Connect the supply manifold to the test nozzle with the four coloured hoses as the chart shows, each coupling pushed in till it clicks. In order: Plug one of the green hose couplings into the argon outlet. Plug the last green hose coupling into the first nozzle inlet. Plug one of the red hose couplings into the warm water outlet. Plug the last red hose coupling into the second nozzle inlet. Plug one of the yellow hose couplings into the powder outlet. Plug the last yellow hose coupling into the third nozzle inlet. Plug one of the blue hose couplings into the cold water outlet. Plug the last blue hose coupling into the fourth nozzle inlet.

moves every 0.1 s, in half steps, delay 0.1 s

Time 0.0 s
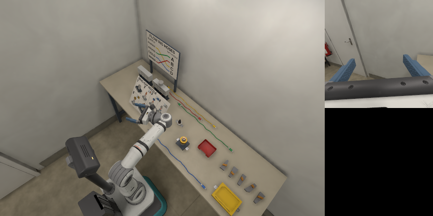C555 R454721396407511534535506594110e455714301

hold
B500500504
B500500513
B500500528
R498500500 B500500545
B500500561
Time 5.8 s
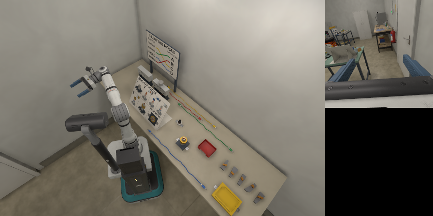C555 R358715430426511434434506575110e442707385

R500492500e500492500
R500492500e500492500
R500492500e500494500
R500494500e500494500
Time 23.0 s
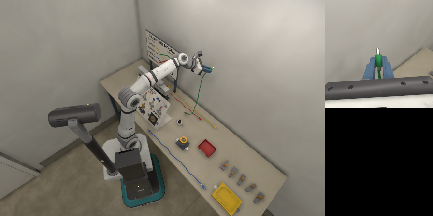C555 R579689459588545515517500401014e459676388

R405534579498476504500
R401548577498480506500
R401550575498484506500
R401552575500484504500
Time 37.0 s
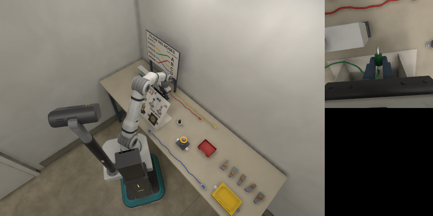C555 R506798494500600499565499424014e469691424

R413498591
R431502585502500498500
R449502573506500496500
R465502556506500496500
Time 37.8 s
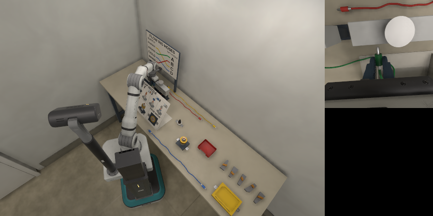C555 R482797522503600501568499426014e460699439

hold
R492512506
R482526514
R476536518502502498500
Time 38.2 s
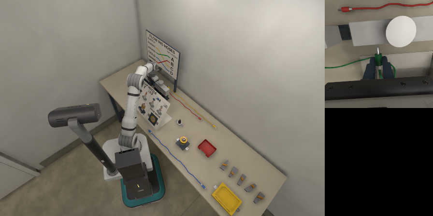C555 R481798523503600502568500426014e459699439

R478538518
R484538512504500498500
R494538508506500496500
R500536504506500494500
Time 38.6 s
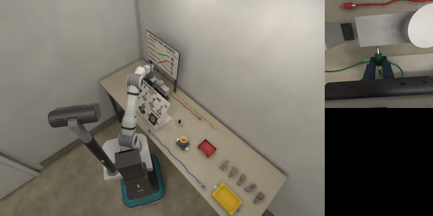C555 R476807526504600504567500426014e458703444

R500530502504500494500
R502518502504500496500
R504506502
R506500504
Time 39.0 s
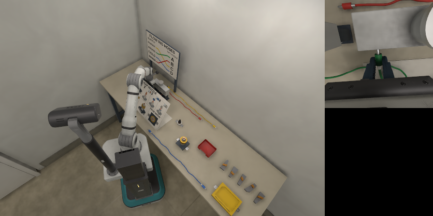C555 R476813527508599507567500426014e457705445

R508500508
R510500510
R512498510
R514498512
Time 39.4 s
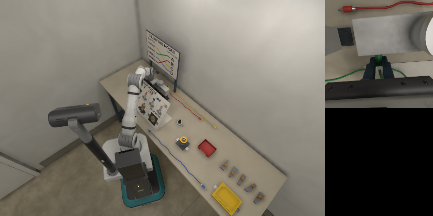C555 R478813528508599507567500426014e458706446

R516498514
R516498514
R518498516
R516498514502500498500
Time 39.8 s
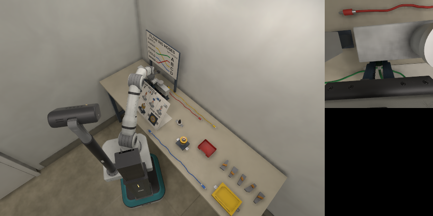C555 R480813530507600507567500426014e459708448

hold
hold
R508498506
R504498502
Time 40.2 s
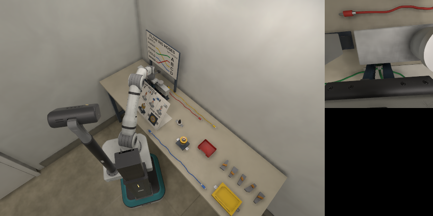C555 R480813530507600506567500426014e459708448

R500498500
R498498498
R498498496
hold
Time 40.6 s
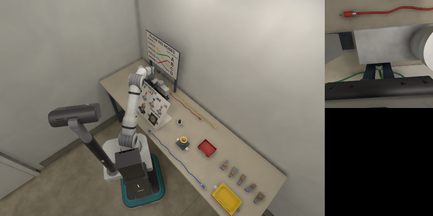C555 R480813530508599507567500426014e459707447

hold
R496498496500500500521
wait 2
R498498498
hold
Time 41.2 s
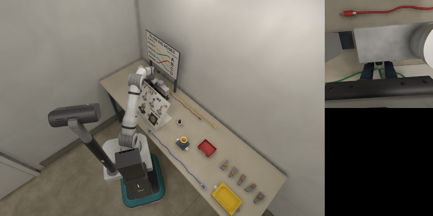C555 R480813530508599508567500426027e459707447

hold
hold
hold
R500476498496500504500
R500454496494500506500
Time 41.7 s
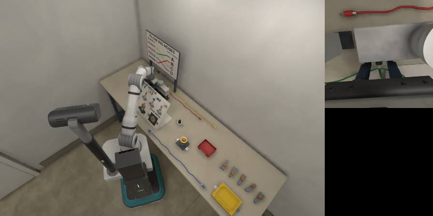C555 R480813530508599508567500426035e459707447

R504442490494500506500
R514442480494500506500
R534458458
R557476435
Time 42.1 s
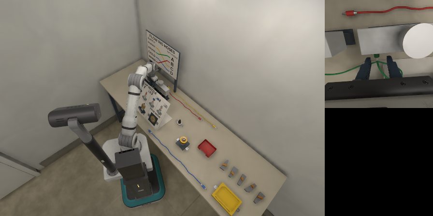C555 R481802528504600503567500426035e460703444

R573486417
R583490407
R589494403
R593498407498502500500
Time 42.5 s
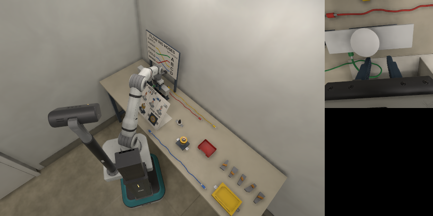C555 R496798511503600503567500426035e465695432

R601504415498518500500
R607512425496536498500
R615520435494550494500
R617526441494560492500
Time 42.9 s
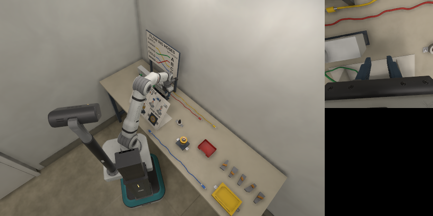C555 R518799492503600502556499417035e474692423

R619528445496566492500
R621528447496568490500
R621528447498570488500
R621528447498570486500
